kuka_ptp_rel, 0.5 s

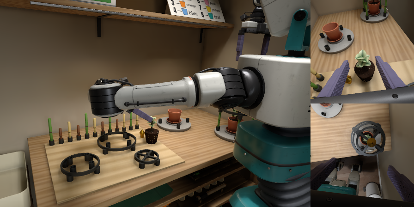R joints 140 26 -109 76 132 -106 48, 440 -160 431, 0 0 -100, 0 -100 0, 128. L joints 55 77 -61 81 -41 72 -86, 477 344 149, 21 -79 -57, -97 -26 0, 66. Torso joints 393. Base. Camera -413 571 483, 92 -28 -28, -28 -96 5

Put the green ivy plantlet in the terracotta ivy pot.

L: PTP_REL {A1 -1.85, A2 -3.31, A3 -1.11, A4 3.07, A5 -2.20, A6 -6.38, A7 1.67}
